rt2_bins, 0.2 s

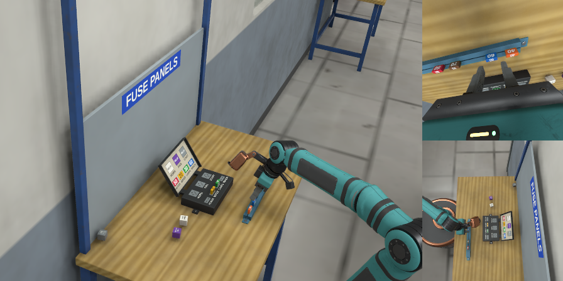R 292 -331 932, 30 -14 -94, 42 91 0, 37. Camera 617 1121 2108, -8 -83 -55, -100 4 9

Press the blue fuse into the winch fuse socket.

0 128 128 128 128 128 128 169
